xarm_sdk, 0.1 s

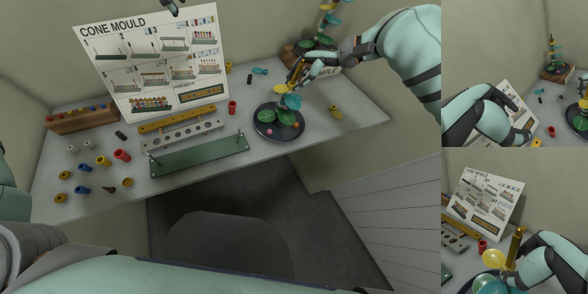R 563 -149 164, -28 44 -85, 84 55 1, 10, tips 12 24 104, 13 54 105, 6 38 53. L 497 122 362, 0 -42 -91, -100 0 0, 21, tips 12 -16 105, 13 -62 105, 6 -36 62. Base. Camera 181 9 465, 45 8 -89, 12 -99 -3
right.set_servo_cartesian([562.8, -149.5, 163.9, 179.6, -31.7, 123.5])
right.set_gripper_position(104)
right.move_thumb(12.3, 23.6, 104.2)
right.move_index(12.7, 54.0, 105.4)
right.move_middle(5.9, 38.0, 52.9)
left.set_servo_cartesian([497.4, 122.0, 362.3, 179.8, -25.1, -89.7])
left.set_gripper_position(222)
left.move_thumb(12.3, -15.8, 104.6)
left.move_index(13.0, -62.3, 105.4)
left.move_middle(5.6, -36.5, 61.8)
base.move(0.0, 0.0, 0.0)

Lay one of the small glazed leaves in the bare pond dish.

right.set_servo_cartesian([562.7, -149.3, 163.3, 179.7, -31.7, 123.4])
right.set_gripper_position(0)
right.move_thumb(12.3, 25.6, 104.2)
right.move_index(12.7, 52.0, 105.4)
left.set_servo_cartesian([497.5, 122.1, 362.1, 179.8, -25.2, -89.7])
left.set_gripper_position(225)
left.move_thumb(12.4, -15.6, 104.6)
left.move_index(13.0, -61.8, 105.4)
left.move_middle(5.6, -36.5, 61.9)
base.move(0.0, 0.1, 0.0)
